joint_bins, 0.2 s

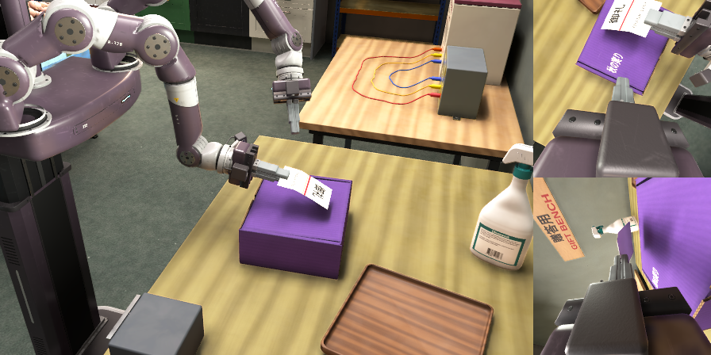R joints -35 58 34 82 31 -76 87, 574 30 1048, 98 7 -16, -16 -1 -99, 0. L joints 15 49 5 92 -121 -42 46, 556 191 1092, 27 -52 -81, -93 -36 -8, 0. Torso joints 886. Base. Camera 833 -945 1659, -25 82 -52, 95 30 2

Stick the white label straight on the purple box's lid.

128 131 128 126 128 127 129 0 124 132 127 124 129 129 132 0 128 128 128 128
